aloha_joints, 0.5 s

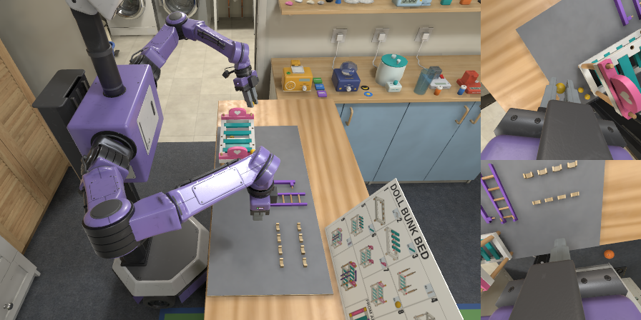R joints 137 62 47 106 -39 -102 67, 479 -320 191, 0 0 -100, 0 -100 0, 0. L joints 127 70 57 120 -58 -78 28, 484 244 170, 26 -23 -94, -65 -76 0, 20. Torso joints 704. Base. Camera 434 -801 926, 0 69 -72, 100 -1 -1
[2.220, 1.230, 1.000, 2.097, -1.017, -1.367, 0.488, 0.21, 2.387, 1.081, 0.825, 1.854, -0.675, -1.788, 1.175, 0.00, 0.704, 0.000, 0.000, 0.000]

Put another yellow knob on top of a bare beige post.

[2.422, 0.938, 1.020, 2.086, -0.890, -1.474, 1.200, 0.00, 2.387, 1.081, 0.825, 1.854, -0.676, -1.787, 1.175, 0.00, 0.704, 0.000, 0.000, 0.000]
